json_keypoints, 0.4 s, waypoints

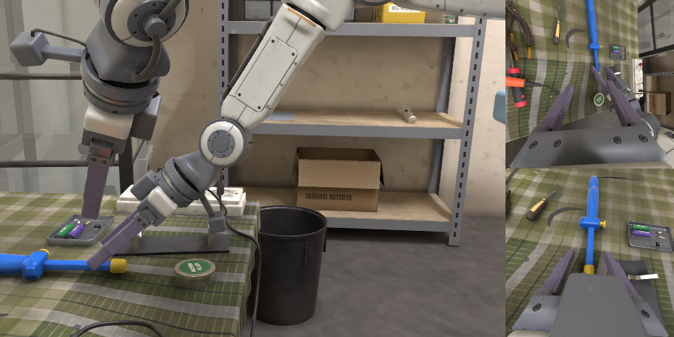R 960 -86 461, 74 4 -67, 6 -100 0, 60. L 903 64 612, 35 -50 -79, 3 -84 54, 65. Camera 696 609 780, 6 -96 -26, -100 -7 1
{"right": {"points": [871.1, -91.2, 541.9, 957.1, -46.0, 461.0, 962.0, -125.8, 461.1]}, "left": {"points": [860.2, 124.3, 707.0, 903.8, 28.4, 635.5, 901.7, 99.7, 589.2]}}

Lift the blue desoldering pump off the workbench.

{"right": {"points": [888.5, -90.9, 516.5, 974.7, -45.6, 435.7, 979.6, -125.5, 435.8]}}
